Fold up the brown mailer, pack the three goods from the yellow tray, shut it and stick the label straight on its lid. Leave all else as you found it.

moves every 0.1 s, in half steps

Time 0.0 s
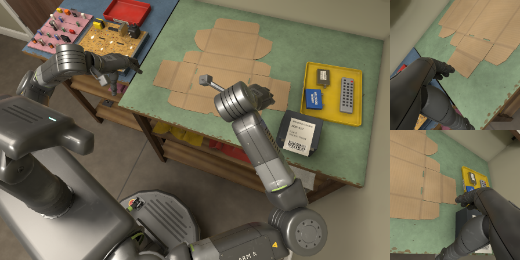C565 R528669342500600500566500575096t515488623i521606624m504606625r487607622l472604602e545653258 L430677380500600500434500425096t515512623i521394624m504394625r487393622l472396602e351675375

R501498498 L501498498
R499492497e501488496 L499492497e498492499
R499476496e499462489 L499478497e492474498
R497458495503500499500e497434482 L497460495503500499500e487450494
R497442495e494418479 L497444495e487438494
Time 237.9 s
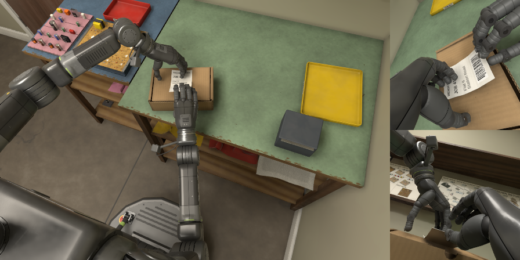C565 R474681369486521597513404523016t515531624i521563626m504562625r488563622l473565609e483694242 L466687391498600492401497487066t515493625i521413626m504413625r488412622l472410609e379642352

R502500486
R501498484
R499494468
R500492454
R499494462 Lm498492502
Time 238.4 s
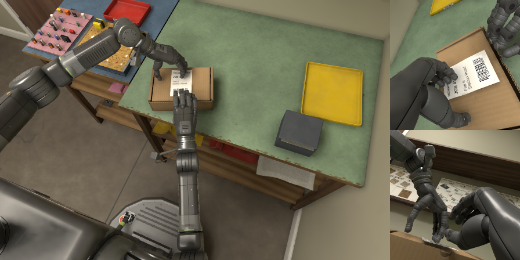C565 R474680362486521597513404523016t515531624i521563626m504562625r488563622l473565609e483694235 L466687391498600492401497487066t515493625i521413626m504413625r488412622l472410609e379642352

hold
R501500498
hold
hold
hold
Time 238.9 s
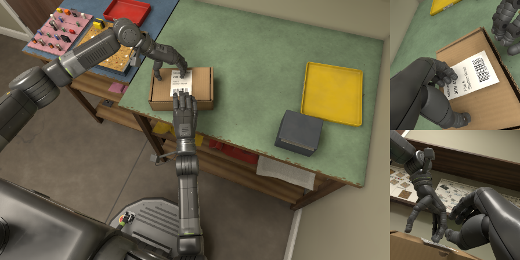C565 R473680361486521597513403523016t515531624i521563626m504562625r488563622l473565609e483694233 L466687391498600492401497487066t515493625i521413626m503413625r488412622l472410609e379642352

Lm500492502
R501502504 Lm500492501
hold
hold
hold
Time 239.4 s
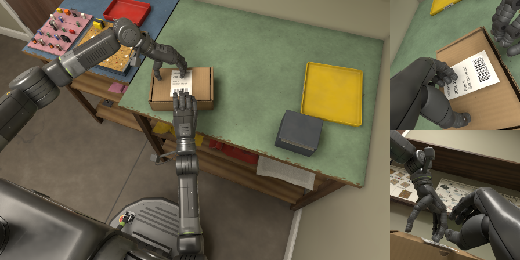C565 R473680362486521597513403523016t515531624i521563626m504562625r488563622l473565609e483694233 L466687391498600492401497487066t515493625i521413626m504413625r488412622l472410609e379642352

R521490494 L498496479
R539480489 L498482460e475492505
R555472486 L499488449
R553470483 L497500455m500504500
R552470481 L497518470m501507499
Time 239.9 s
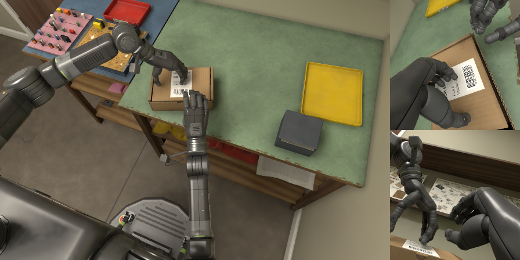C565 R482676360486521597513404523016t515531624i521563626m504562625r488563622l473565609e490693231 L465686383496600491401495487069t515493625i521413626m503406626r488412622l472410609e374642352

R547474483 L498520487
R533482489 L499514497m500504500
Lm500503500
Lm500503501
L493508496
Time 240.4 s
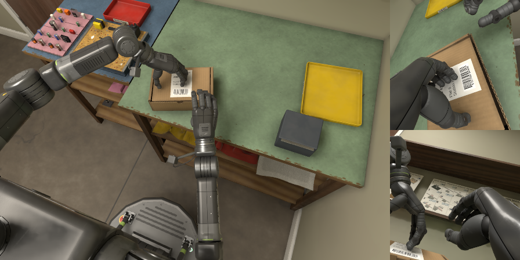C565 R489673357486521597513404523016t515531624i521563626m504562625r488563622l473565609e495691229 L466688382498600492401497487066t515493625i521413626m504411625r488412622l472410609e373644352

R498498499 L494494479
L494482460m501504501
L497486451
L496500459m500500499
L498518474m500498500
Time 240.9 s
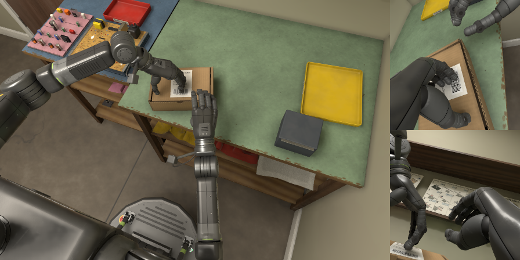C565 R489673357486521597513404523016t515531624i521563626m504562625r488563622l473565609e495691229 L465687374496600491401495487065t515493625i521413626m504414625r488412622l472410609e370645351

L499520489
L501512498m500499500
hold
Lm500497501
hold
Lm500496502
hold
Lm500495502
hold
Lm499494502
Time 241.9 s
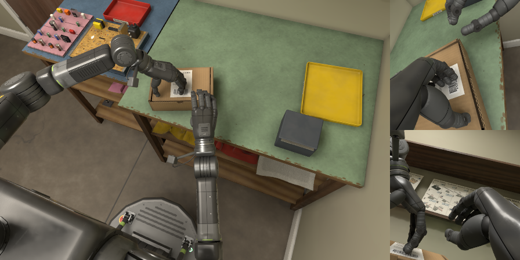C565 R488673357486521597513404523016t515531624i521563626m504562625r488563622l473565609e495691229 L465688374497600491401496487065t515493625i521413626m504415625r488412622l472410609e370646351

R507494498t500495500i500505500m500505500r500505500l500505500 L499502497
R519484493t500489500i500511500m500511500r500509500l500511500 L499488497m499493502
R529476488t500484500i500515500m500516500r500515500l500515500 L481472494503494497500m500493501
R532472485t500482500i500517500m500517500r500518500l500517500 L449456482510480482500
R526478485t500482500i500517500m500518500r500514500l500514500 L415446469518468470500m501502499
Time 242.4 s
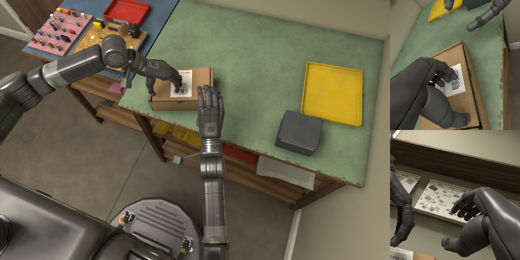C565 R493670356486521597513404523047t515516625i521578626m503578625r488578622l473581609e499690227 L462684373501600494402500482068t515493625i521413626m504408626r488412622l472410609e363646351

Rt500484500i500515500m501515500r500514500l500512499 L401446460520464464500m500504499
R501494496r500511500 L399444460520464462500m500504499
Rm500504500l500505498 L403446461520464464500
L424456468517472472500
L460476481509484484500
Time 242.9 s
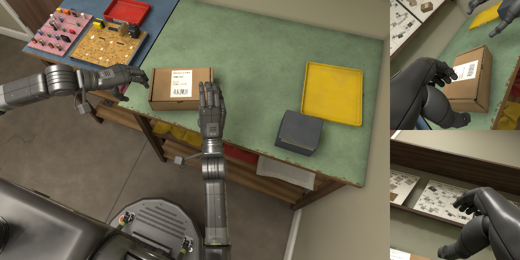C565 R494668355485521597513404523078t515500625i521593626m504593626r488594622l473592608e500689226 L440671365528595514415532458066t515493625i521413626m504412625r488412622l472410609e330648338

L489492494
hold
hold
hold
hold
R499498497
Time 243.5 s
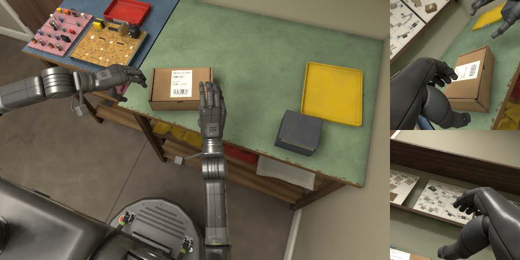C565 R495668355486521597513404523078t515500625i521593626m504593626r488594622l473593608e500690226 L439670364530594516417534456066t515493625i521413626m504412625r488412622l472410609e328648336

L503498499
hold
R501498498
hold
hold
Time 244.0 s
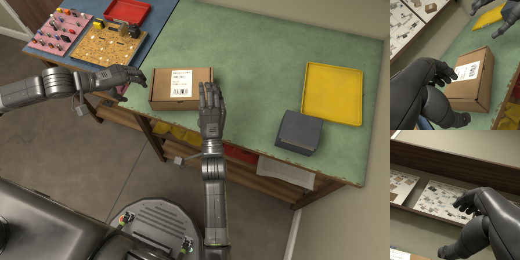C565 R494668354486521597513404523078t515500625i521593626m504593626r488594622l473593608e500690226 L439670364530594516417534456066t515493625i521413626m504412625r488412622l472410609e328648337

hold
hold
hold
hold
hold
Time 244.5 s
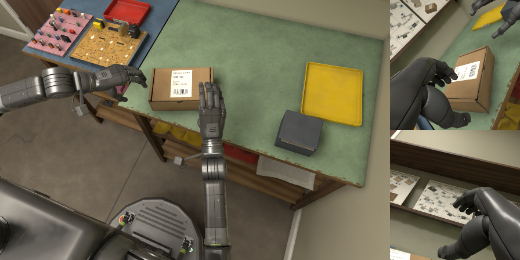C565 R494668354486521597513404523078t515500625i521593626m504593626r488594622l473593608e500690226 L439670364530594516417534456066t515493625i521413626m504412625r488412622l472410609e328648337

done
